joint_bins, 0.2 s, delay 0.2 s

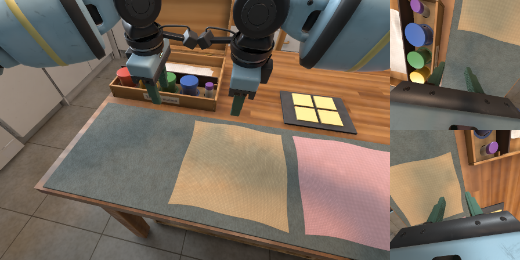R joints 135 26 -89 95 91 -93 -8, 559 -97 126, 15 -3 -99, 96 -21 15, 47. L joints 132 22 -85 85 88 -92 -41, 600 87 124, 14 -4 -99, -96 22 -15, 48. Torso joints 262. Base. Head 0 50. Camera 234 0 408, 64 0 -76, 0 -100 0

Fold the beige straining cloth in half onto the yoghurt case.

126 148 132 154 136 125 135 123 126 120 130 139 134 123 147 121 128 128 128 128 128 128
